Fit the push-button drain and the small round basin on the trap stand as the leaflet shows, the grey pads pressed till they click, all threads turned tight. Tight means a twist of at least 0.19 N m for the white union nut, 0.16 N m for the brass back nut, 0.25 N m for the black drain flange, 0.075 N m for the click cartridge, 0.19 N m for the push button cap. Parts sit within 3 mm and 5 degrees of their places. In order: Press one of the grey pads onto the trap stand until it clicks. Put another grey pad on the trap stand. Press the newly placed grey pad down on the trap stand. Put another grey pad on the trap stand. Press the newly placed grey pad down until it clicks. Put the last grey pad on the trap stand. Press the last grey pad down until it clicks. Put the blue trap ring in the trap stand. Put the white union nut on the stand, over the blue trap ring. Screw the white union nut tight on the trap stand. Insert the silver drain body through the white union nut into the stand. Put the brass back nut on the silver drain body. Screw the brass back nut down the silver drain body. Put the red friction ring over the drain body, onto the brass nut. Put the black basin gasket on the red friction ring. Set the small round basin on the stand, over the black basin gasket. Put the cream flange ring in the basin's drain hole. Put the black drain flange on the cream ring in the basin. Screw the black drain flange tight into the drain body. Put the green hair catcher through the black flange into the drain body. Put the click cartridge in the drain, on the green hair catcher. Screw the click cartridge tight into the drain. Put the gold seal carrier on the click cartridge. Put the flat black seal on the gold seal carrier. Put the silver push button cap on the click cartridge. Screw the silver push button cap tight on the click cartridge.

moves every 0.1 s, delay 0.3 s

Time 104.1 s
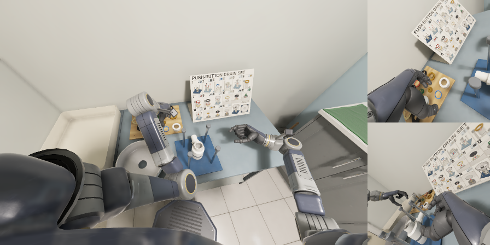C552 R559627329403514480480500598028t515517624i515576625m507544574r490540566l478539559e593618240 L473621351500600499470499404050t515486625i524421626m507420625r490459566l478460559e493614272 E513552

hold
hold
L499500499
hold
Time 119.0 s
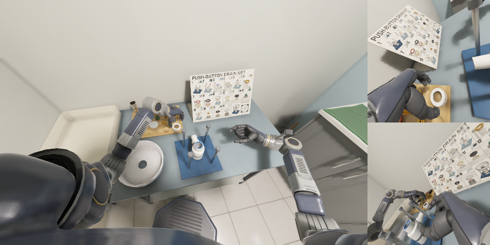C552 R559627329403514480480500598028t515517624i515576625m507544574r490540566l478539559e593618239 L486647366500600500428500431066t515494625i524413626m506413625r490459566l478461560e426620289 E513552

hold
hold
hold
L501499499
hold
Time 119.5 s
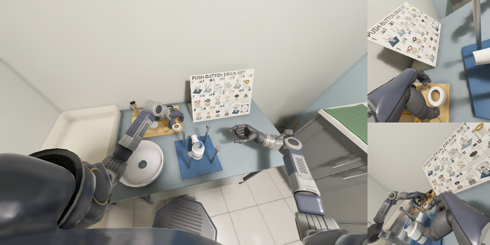C552 R559627329403514480480500598028t515517624i515576625m507544574r490540566l478539559e593618240 L485650366500600500428500431066t515494625i524413626m506413625r490459566l478461560e426621287 E513552

hold
L500500499
hold
hold
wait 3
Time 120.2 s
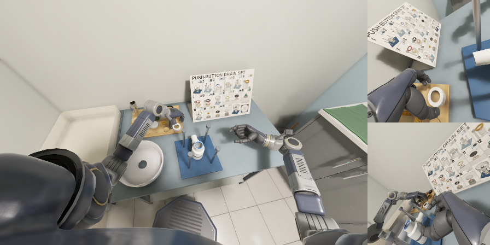C552 R559627329403514480480500598028t515517624i515576625m507544574r490540566l478539559e593618240 L486650366500600500428500431066t515494625i524413626m506413625r490459566l478461560e426621287 E513552

L499508498
L498517498
L498518499
L499515499
L500508499
hold
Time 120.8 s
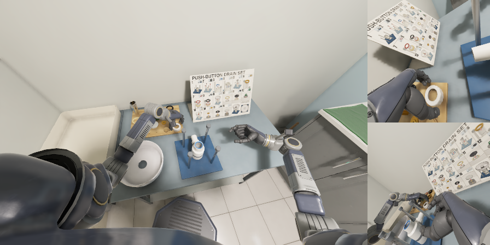C552 R559627329403514480480500598028t515517624i515576625m507544574r490540566l478539559e593618240 L486655366500600500428500431066t515494625i524413626m506413625r490459566l478461560e427622285 E513552

hold
Lt500497500i500503500m500504500
Lt500490500i500510500m500511500
Lt500490500i500510500
Lt500497500i500504500m500505500
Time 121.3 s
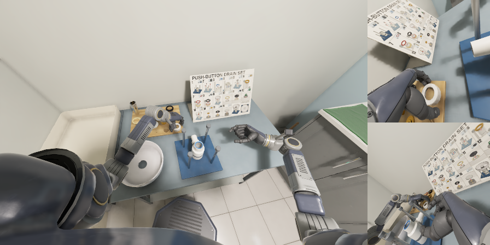C552 R559627329403514480480500598028t515517624i515576625m507544574r490540566l478539559e593618240 L486658366500600500428500431066t515494625i524413626m506413625r490459566l478461560e428623284 E513552

Lt500502500i500501500
Lt500491498i499505499m500506498r500500499l501500499
Lt501479496i499511498m500511497r500500497l501500497
Lt502472494i499515497m500515496
Lt502474495r500500497
Li498515498m500516496r500500497l501499497
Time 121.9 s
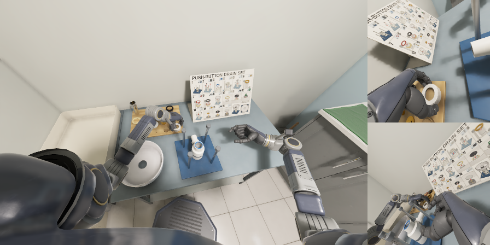C552 R559627329403514480480500598028t515517624i515576625m507544574r490540566l478539559e593618239 L486658366500600500428500431050t515486624i524422626m506421625r490459565l479461559e428623284 E513552

Lt502476495i498513498m500514496
Lt502479496i498512498m500513497r500500497
Lt501481497i499510499m500511498r500499497l500500498
L499497499t501485498i499509499m500509498l500500498
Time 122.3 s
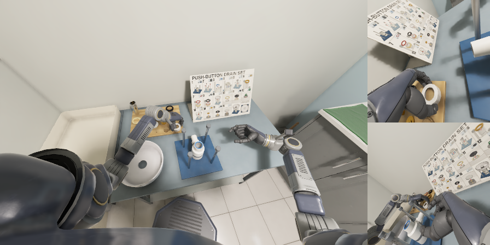C552 R559627329403514480480500598028t515517624i515576625m507544574r490540566l478539559e593618239 L486658366500600500428500431047t515485624i524423625m506422625r490459561l479461555e428623284 E513552

L499483499t501486498i499508499r500499497l500500498
L500467498500499500500t501487498i499508499m500509498l500499498
L505455491i499507499r500499498
L511448482500498500500e496491515
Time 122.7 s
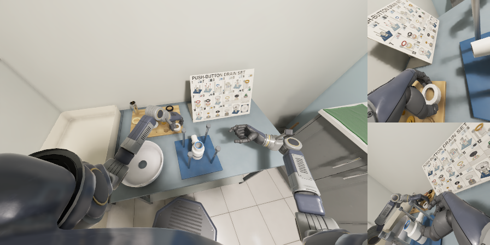C552 R559627329403514480480500598028t515517624i515576625m507544574r490540566l478539559e593618239 L486657366500600500428500431048t515485624i524423626m506422625r490459558l479460553e428623284 E513552

L515446475500497500500r499499499l500499499e497490516
L518448471499497500500t501485498i499507499
L520449469499497500500
L520450469500497500500
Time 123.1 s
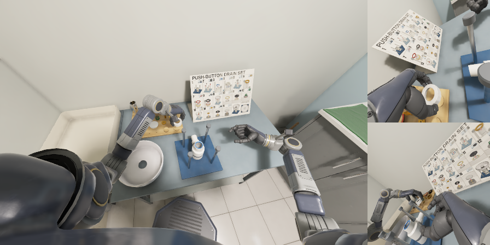C552 R559627329403514480480500598028t515517624i515576625m507544574r490540566l478539559e593618239 L489636361500600501430501429048t515486624i524423625m506422625r490458556l478459551e426620289 E513552

L522457466500496500500
L524467462499496500500
L528481457499496500500
L530493454499495500500e522496511
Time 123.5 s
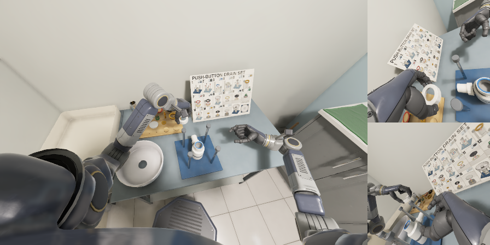C552 R559627329403514480480500598028t515517624i515576625m507544574r490540566l478539559e593618240 L497614348500600501434501425048t515486624i524423625m506422625r489458556l478458551e428615298 E513552

L527505458500495500500
L522513465500496500500
L514522476
L507528487
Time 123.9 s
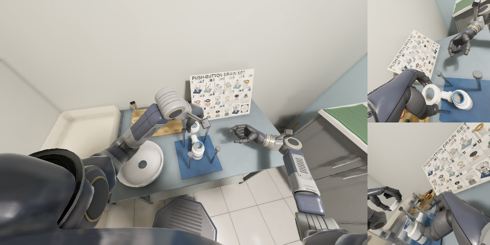C552 R559627329403514480480500598028t515517624i515576625m507544574r490540566l478539559e593618240 L510608329500600500439500421048t515486624i524423625m506422625r489458556l478458551e437611305 E513552

L502532495
L499532498e488516474
L499520499
L499506499
